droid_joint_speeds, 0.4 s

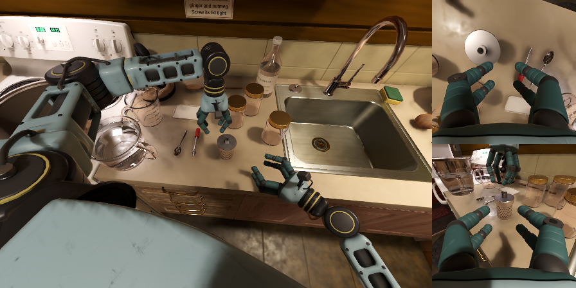R joints -4 39 -34 122 91 -28 26, 383 9 107, 34 92 -18, 94 -35 0, 44, tips 18 -30 131, 19 30 131, -19 30 131, -19 -30 131. L joints 76 51 -79 103 89 -95 -5, 448 208 123, -13 -5 -99, -56 83 4, 34, tips 19 25 131, 19 -25 131, -19 -25 131, -19 25 131. Torso joints 805. Base. Head 27 56. Camera 116 32 578, 49 25 -83, 45 -89 0

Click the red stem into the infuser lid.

[0.00, 0.00, 0.00, 0.00, 0.00, 0.00, 0.00, 0.61, 0.000, 0.000, 0.000, 0.000, 0.000, 0.000, 0.000, 0.000, 0.000, 0.000, 0.000, 0.000, -0.03, 0.02, 0.00, -0.13, 0.04, -0.03, 1.05, 0.70, 0.000, 0.000, 0.000, 0.000, 0.000, 0.000, 0.000, 0.000, 0.000, 0.000, 0.000, 0.000, -0.001, 0.000, 0.000, 0.000, 0.00, 0.00]
